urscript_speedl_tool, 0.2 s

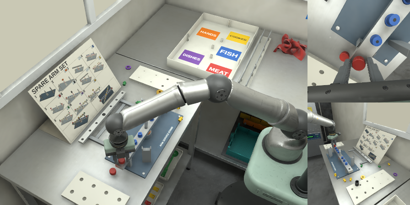R -124 1012 636, 0 100 0, 98 0 20, 34. Camera 1089, 0 73 68, 100 0 0

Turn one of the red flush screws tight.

speedl(in_tool([0.001, 0.000, -0.002, 0.01, 0.00, -2.07]), a=5)
rq_move(175)
